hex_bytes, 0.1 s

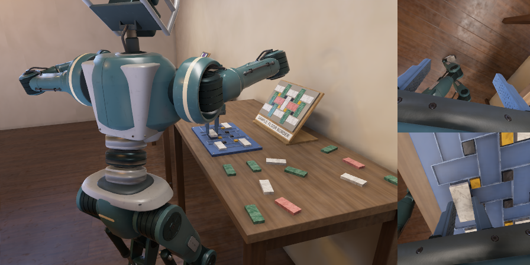R 46 438 1158, 0 100 0, 96 0 27, 29. L -420 333 1281, 0 100 0, 86 0 50, 110. Base. Camera 485, -1 36 93, 100 3 0

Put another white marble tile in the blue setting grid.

7F7806836800800800FE0800800800800800800000800800800
